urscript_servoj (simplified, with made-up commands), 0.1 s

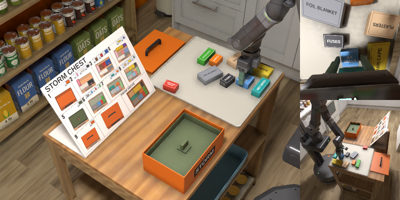R joints 9 43 105 0 32 -9, 453 -132 38, 0 0 -100, 0 -100 0, 64. Torso joints 506. Camera -40 1092 1215, 44 -54 -71, -80 -60 -4
servoj([0.1655, 0.7533, 1.8270, -0.0055, 0.5565, -0.1601])
rq_move(107)
set_torso([0.506])

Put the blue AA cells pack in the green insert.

servoj([0.1648, 0.7685, 1.8274, -0.0057, 0.5404, -0.1594])
